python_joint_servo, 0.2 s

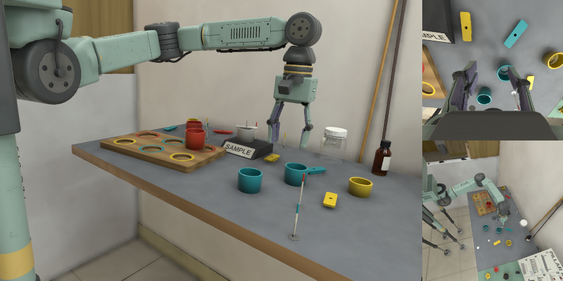R joints -9 102 85 95 78 94 93, 634 -331 95, -1 1 -100, 0 -100 -1, 62. Torso joints 598. Base. Camera -43 -545 273, 81 52 -27, 55 -83 6
arm.servo_j([-0.164, 1.772, 1.483, 1.657, 1.357, 1.647, 1.632])
arm.gripper.move(0.062)
torso.move(0.598)
base.move(0.000, 0.000, 0.000)

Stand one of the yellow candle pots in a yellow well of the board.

arm.servo_j([-0.006, 1.770, 1.514, 1.505, 1.376, 1.640, 1.631])
